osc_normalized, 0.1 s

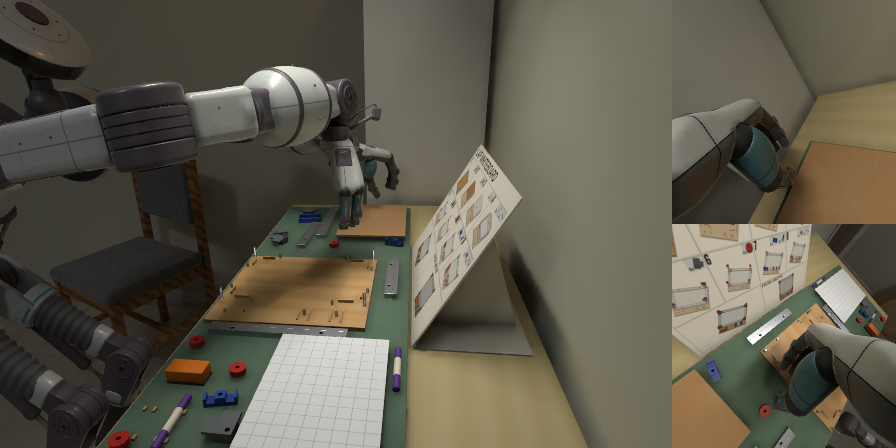R 788 112 908, -13 39 -91, 26 -87 -41, 40, tips 22 28 153, 30 88 154, 6 88 154. L 851 484 861, 19 18 -97, -68 -68 -26, 40, tips 22 -28 153, 30 -88 155, 6 -88 154. Base. Camera 933 -871 1242, -16 93 -34, 99 16 -4

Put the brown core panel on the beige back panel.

[0.061, 0.147, -0.048, 0.030, -0.003, -0.096, 0.33, 0.000, 0.000, 0.000, 0.000, 0.000, 0.000, 0.000, 0.000, 0.000, 0.000, 0.000, 0.000, 0.000, 0.000, 0.000, 0.33, 0.000, 0.000, 0.000, 0.000, 0.000, 0.000, 0.000, 0.000, 0.000, 0.000, 0.000, 0.000]
